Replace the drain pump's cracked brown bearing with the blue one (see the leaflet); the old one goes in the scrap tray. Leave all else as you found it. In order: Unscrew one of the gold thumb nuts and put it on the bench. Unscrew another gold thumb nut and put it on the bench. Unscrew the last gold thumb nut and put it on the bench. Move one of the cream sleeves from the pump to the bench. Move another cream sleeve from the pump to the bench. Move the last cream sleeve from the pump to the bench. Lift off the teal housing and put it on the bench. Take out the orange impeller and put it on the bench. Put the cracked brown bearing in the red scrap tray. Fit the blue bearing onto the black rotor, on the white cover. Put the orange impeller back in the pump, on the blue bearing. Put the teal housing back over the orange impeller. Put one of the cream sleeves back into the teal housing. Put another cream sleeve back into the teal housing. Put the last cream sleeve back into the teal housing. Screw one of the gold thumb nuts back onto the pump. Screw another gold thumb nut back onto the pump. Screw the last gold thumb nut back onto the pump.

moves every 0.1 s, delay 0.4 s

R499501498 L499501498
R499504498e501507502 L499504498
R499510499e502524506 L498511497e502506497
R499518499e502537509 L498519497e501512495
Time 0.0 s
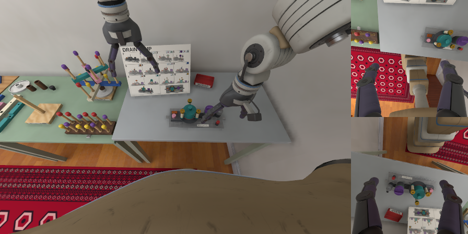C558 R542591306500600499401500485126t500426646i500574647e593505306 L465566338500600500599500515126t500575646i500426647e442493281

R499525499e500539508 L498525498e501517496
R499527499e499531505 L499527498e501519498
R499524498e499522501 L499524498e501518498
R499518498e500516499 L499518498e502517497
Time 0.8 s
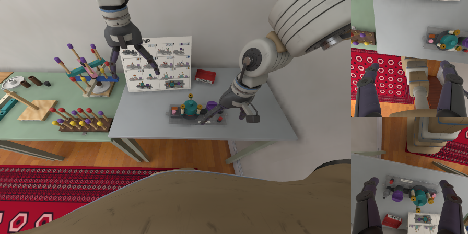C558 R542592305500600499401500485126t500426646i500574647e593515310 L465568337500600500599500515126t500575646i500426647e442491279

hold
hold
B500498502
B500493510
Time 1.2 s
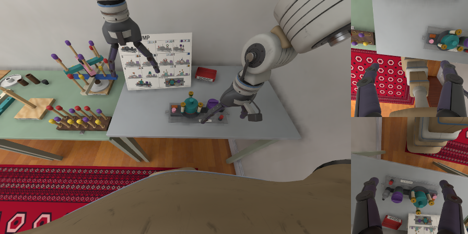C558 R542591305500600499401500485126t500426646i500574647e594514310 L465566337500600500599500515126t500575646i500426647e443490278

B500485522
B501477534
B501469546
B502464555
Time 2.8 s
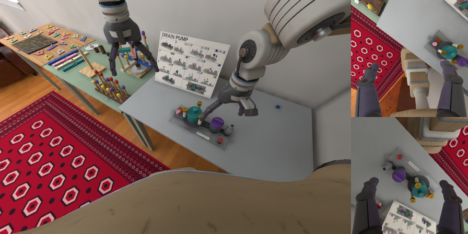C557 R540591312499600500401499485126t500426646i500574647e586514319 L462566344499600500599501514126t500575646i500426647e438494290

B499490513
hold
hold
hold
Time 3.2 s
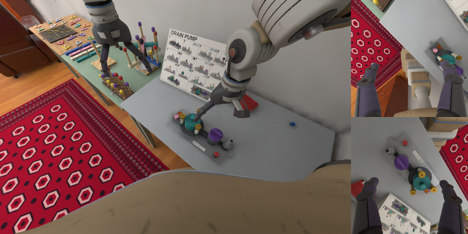C558 R534589306500600500401500485126t500426646i500574647e577510315 L457565339500600501599500515126t500575646i500426647e428488281

hold
hold
hold
hold
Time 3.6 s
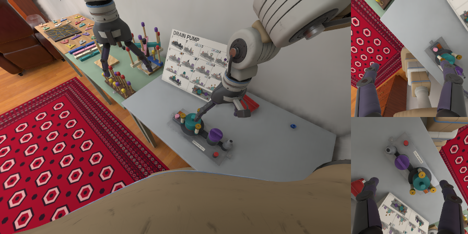C558 R534590307500600499401500485126t500426646i500574647e577511315 L457565340500600500599500515126t500575646i500426647e429489282

hold
hold
hold
R494505502500503500500t500512500i500488500 L492502491
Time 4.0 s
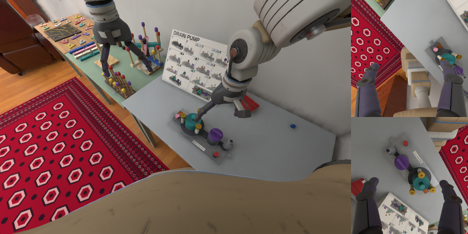C558 R535589307500600500401500485126t500426646i500574647e578511315 L457565340500600500599500515126t500575646i500426647e430489282

R491509503500506500500e522504495 L485502481e498488489
R489510504500508500500t500511499i500489499e520502495 L478501473e485486488
R488510505500508500500t500507499i500490499e520502495 L473501467e477487487
R489511505500507500500t500506500i500489500e520504496 L471501464
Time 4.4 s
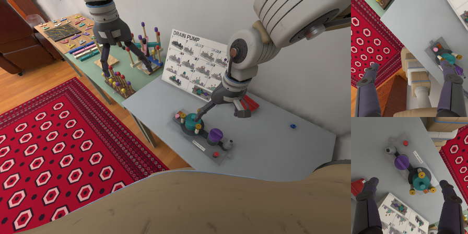C558 R534590307500600500401500486126t500428647i500571647e577511315 L456565338500600500599500515126t500575646i500426647e428488281

R491510505500507500500t500506500i500488500e521504496 L470501464
R491510505500507500500t500506500i500488500e520503497 L471500464
R491510505500507500500t500507500i500488500e519503497 L471501464e478493481
R491511505500507500500t500507500i500488500e519503497 L471501465e478496482
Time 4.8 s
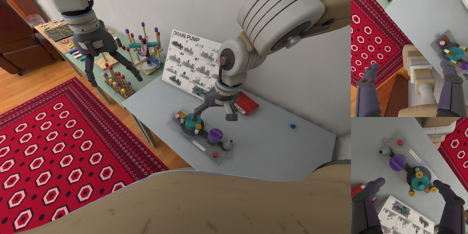C558 R530594308500600500400500497097t500442646i500555646e573511316 L447565324500600501599500515126t500575646i500426647e411483276

R491511506500507500500t500508500i500488500e519502498 L470501465e478498481
R491510505500507500500t500508500i500488500e518502498 L471500466e481499482
R491511505500507500500t500508500i500488500e517502498 L472500468
R492511505500506500500t500508500i500495500e519504499 L477501477
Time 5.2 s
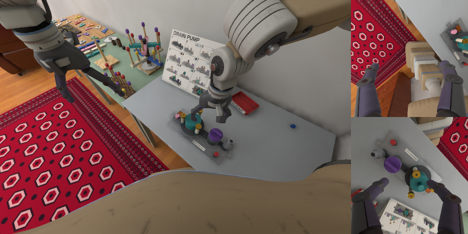C558 R527599309500600500400500508075t500450646i500541647e569512317 L435565307500600501599500515126t500575646i500426647e393482266

R492512505500505500500t500511500i500495500e517503499 L483501484e500496492
R494513505500505500500t500512500e518502499 L491500494
R495511504500504500500t500501500e517501498
R496507504t500511497i500481494 L498501503
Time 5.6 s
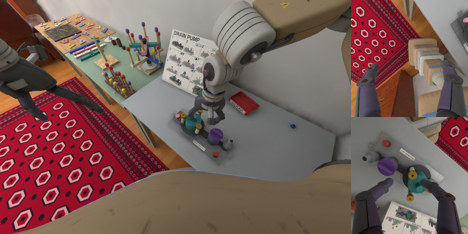C558 R524603310500600500402500518052t500460646i500529647e566512318 L425565293500600501599500515126t500575646i500426647e379485256

Rt500505500i500499500
Rt500515497i500483495
R499501502t500499501i500509502
R499502502500502500500t500497501i500508502
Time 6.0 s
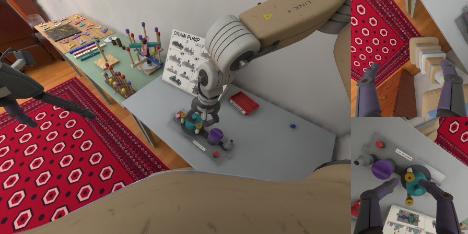C558 R522607311500600500403500523037t500469646i500523646e563513318 L423565291500600500599500515126t500575646i500426647e377486254

R499503503500515500500
R499505503500530499500
R499507503500539499500
R498510503500539500500
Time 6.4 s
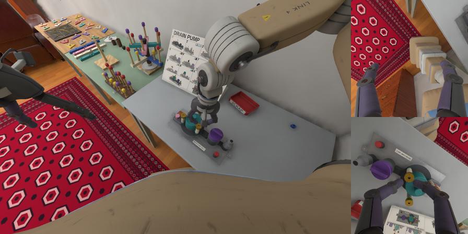C558 R523607311500600500403500524028t500475645i500521645e563513318 L423565290500600500599500515126t500575646i500426647e377486254

R499512503501525500500
R499513503501509500500
R499512503
R498509503
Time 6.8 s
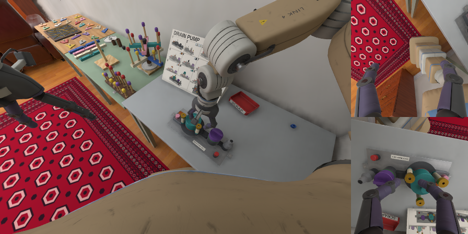C558 R523609311500600500427500568035t500473646i500526647e563516319 L423565290500600500599500515126t500575646i500426647e377486254

R498506503
hold
hold
hold
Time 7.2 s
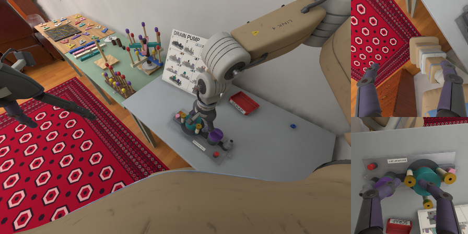C558 R523614311500600501433499574035t500473646i500526647e562520320 L423565290500600500599500515126t500575646i500426647e377486254

hold
hold
R497502504e522497498
R497503505
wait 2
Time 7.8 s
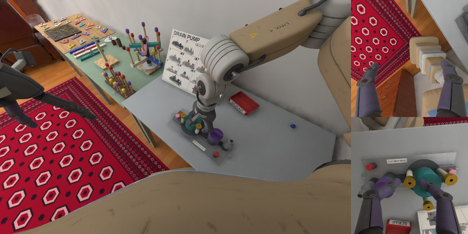C558 R523614311500600501433499574035t500473646i500526647e562520320 L423565290500600500599500515126t500575646i500426647e377486254

hold
R499501502499499499500t500510500i500495500
R499500501499498499500
R499500501499498500500t500505500i500495500
R498501502500497500500t500499500i500495500
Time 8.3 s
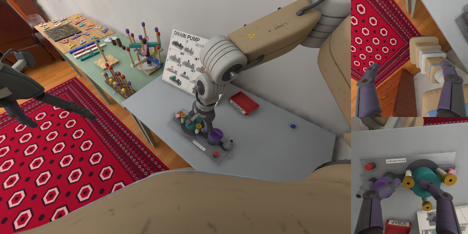C558 R522615312500600501433499574035t500473646i500526647e562520320 L423565290500600500599500515126t500575646i500426647e377487254

R498501503500497500500t500502500i500499500
R498501503500497499500t500508498i500491497
R499502503500495499500t500515495i500482493
R499502503500490500500t500518492i500476489
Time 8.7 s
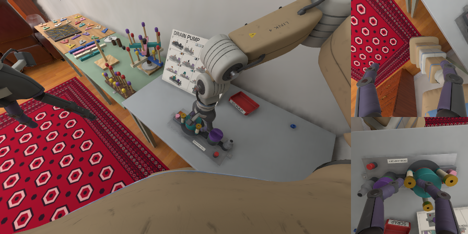C558 R523614311500600500430500572024t500480646i500521647e562519320 L423565290500600500599500515126t500575646i500426647e377487254

R498501503500472500500t500517493i500477490
R498501503500453500500t500517493i500476490
R498501503500444500500e522494497
R498501503500444500500
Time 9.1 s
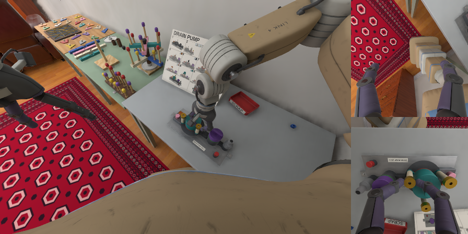C558 R523614311500600500424500565020t500482646i500519646e562519320 L423565290500600500599500515126t500575646i500426647e377487254

R498501503500443500500
R498501503500442499500
R498501502500443499500e521493497
R498501502500442500500
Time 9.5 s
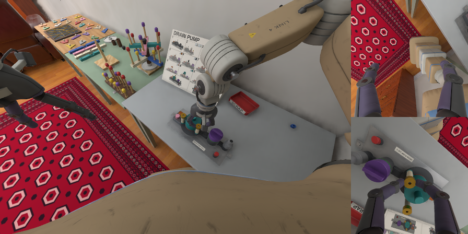C558 R523614311500600500400500496019t500482646i500518646e561518320 L423565290500600500599500515126t500575646i500426647e377487254

R498500502500442500500
R498500502500442500500e521493497
R498501502500443499500
R498501502500442499500
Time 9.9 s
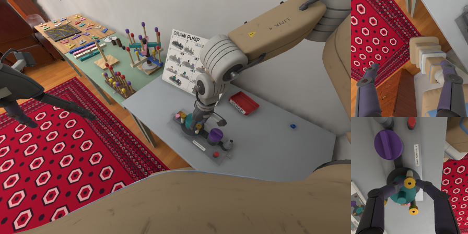C558 R523614311500600500438500421019t500482646i500518646e561516319 L423565290500600500599500515126t500575646i500426647e377486254

R498501502499442500500
R499501502499442500500e522493497
R499501502500442500500
R499500502500443500500
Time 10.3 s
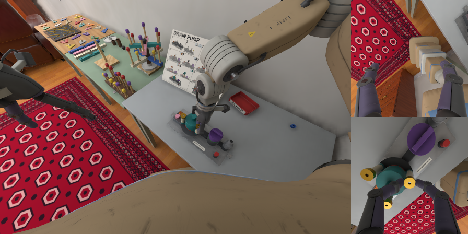C558 R523614311500600500519500402019t500482646i500518646e559514318 L423566290500600500599500515126t500575646i500426647e377487254

R499501502500443500500
R499501502500443500500
R499500502500443499500e519492497
R499501503500443499500
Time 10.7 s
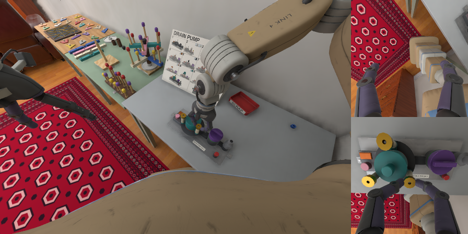C558 R523614311500600499587500450019t500482646i500518646e559512318 L423566290500600500599500515126t500575646i500426647e377487254

R499501503500442500500
R499500503500443500500e521492497
R499501503500443500500
R499501503500443500500
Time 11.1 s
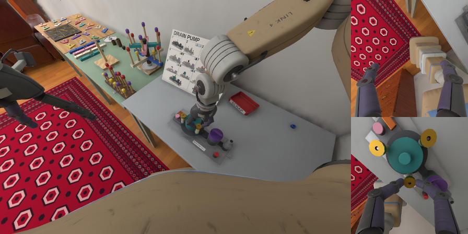C558 R523614311501600499594500533019t500482646i500518646e557510317 L423566290500600500599500515126t500575646i500426647e377487254

R499500503500443500500
R499500503500447500500e519491496
R499501503500466499500
R498501503500488499500
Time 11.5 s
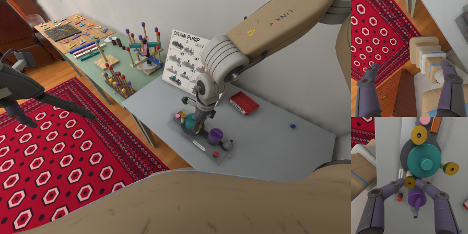C558 R523614311500600500537500593019t500482646i500518646e557508316 L423566290500600500599500515126t500575646i500426647e377486254

hold
hold
R499500503500502500500t500513495i500483494
R499500503500507500500t500504498i500494498
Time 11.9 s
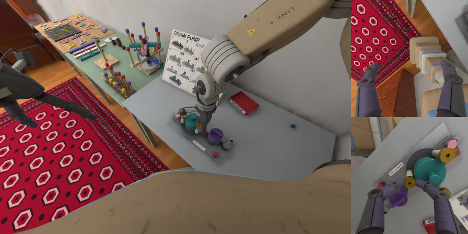C558 R523614311500600500487500599019t500482646i500518646e555506315 L423565290500600500599500515126t500575646i500426647e377486254

R498499503500526500500t500499500i500501500
R498498503500547500500t500497500i500503500
R499499503500557499500t500495500i500505500
R499501503500558499500
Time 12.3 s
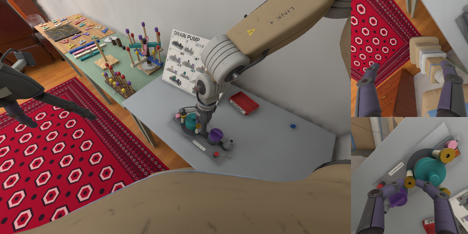C558 R523614311500600499491501600020t500482646i500518646e555506315 L423565290500600500599500515126t500575646i500426647e377486254

R498502503500559499500t500498500i500502500e526502502
R499502503500559499500t500499500
R499501503500559500500t500499500
R498501503501560500500e526502501
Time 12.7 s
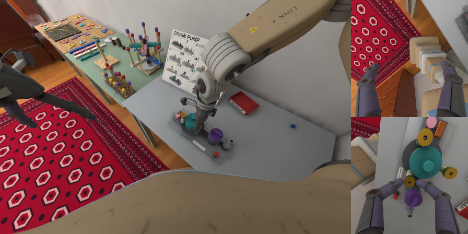C558 R523613311500600499563500578029t500477646i500523646e557508316 L423565290500600500599500515126t500575646i500426647e377486254

R498502503500559499500i500501500
R498501502500558499500
R499501502500560499500e525501500
R499501503500559500500
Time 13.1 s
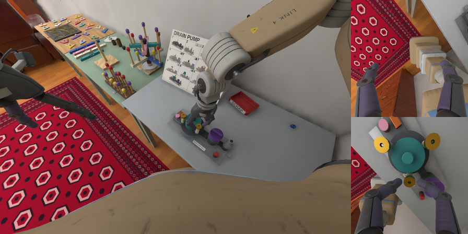C558 R523613311500600500600500500031t500476646i500523646e559510317 L423565290500600500599500515126t500575646i500426647e377487254

R498502503500559500500
R498502503500559499500
R499501503500559499500
R499501503500559499500e526502500
